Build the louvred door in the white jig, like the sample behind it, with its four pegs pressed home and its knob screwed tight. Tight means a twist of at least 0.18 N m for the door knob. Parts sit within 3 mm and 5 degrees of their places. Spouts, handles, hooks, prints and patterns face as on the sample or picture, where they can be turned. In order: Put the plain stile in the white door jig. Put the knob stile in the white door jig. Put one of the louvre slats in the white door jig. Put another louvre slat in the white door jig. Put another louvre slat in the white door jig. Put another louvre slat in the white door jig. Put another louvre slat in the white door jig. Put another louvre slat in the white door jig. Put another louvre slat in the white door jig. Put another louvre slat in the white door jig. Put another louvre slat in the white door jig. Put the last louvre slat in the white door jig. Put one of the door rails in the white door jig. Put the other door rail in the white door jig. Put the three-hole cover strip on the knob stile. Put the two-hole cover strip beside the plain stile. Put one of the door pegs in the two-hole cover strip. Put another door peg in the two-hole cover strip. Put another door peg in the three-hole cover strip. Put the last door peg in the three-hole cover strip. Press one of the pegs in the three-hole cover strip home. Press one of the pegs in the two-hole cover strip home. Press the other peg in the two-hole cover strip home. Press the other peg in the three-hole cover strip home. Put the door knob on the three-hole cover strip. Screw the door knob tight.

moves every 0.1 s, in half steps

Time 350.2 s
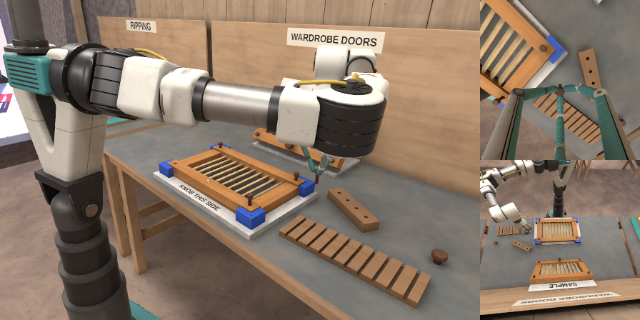C525 R546604450501600500584499446014t500488700i512508700m489507700e530539363

R346498577
R346496577501500504500
R346496577
R346498575
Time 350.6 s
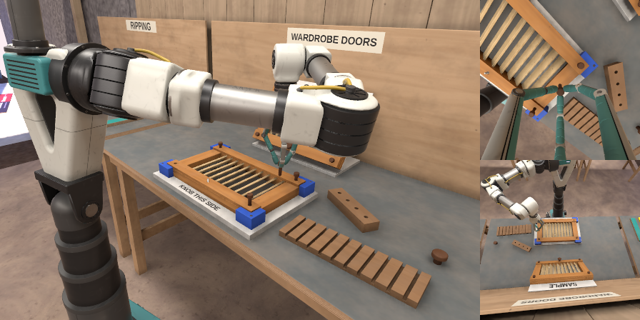C525 R521604462500600500584500446014t500488700i512508700m489507700e534543376

R346498575
R346498575
R348498575e498528635
R346498575e489524643
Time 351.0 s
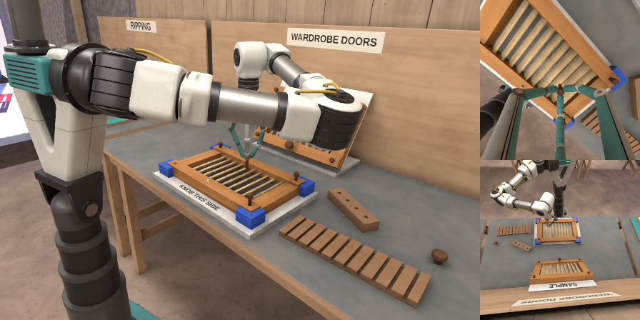C525 R500604473499600500584501446014t500488700i512508700m489507700e535549397

R346496575500500502500e482502649
R346496575e471496653
R346496577e464474652
R346498575e450478653
